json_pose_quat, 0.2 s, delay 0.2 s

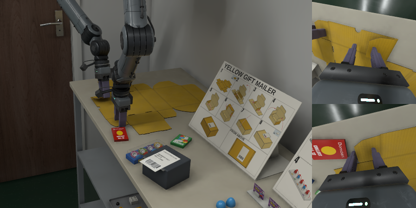R 59 -119 14, 0 7 -100, 0 100 7, 45. L 60 88 40, 0 -34 -94, 0 94 -34, 44. Base. Camera -462 -1616 863, 37 82 -44, 92 -40 4
{"right": {"position": [0.059, -0.119, 0.014], "rotation": [0.001, 0.002, -0.999, -0.035], "gripper": 0.045}, "left": {"position": [0.060, 0.088, 0.040], "rotation": [0.002, 0.000, -0.985, 0.172], "gripper": 0.044}, "base": [0.000, 0.000, 0.000]}

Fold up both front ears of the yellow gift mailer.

{"right": {"position": [0.059, -0.112, 0.012], "rotation": [0.000, 0.003, -0.999, -0.044], "gripper": 0.044}, "left": {"position": [0.060, 0.087, 0.023]}}
